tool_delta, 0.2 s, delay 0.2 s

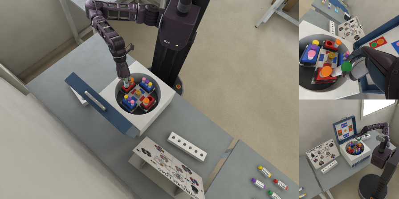R -43 898 499, 0 100 0, 34 0 -94, 27, tips 12 18 104, 20 57 105, 5 58 105, -8 35 47, -18 35 43. Base. Camera 1932, 9 92 38, 100 -10 0

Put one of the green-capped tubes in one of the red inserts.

R500500546500500500485t501518496i499491498m501493497r500500500l500500500
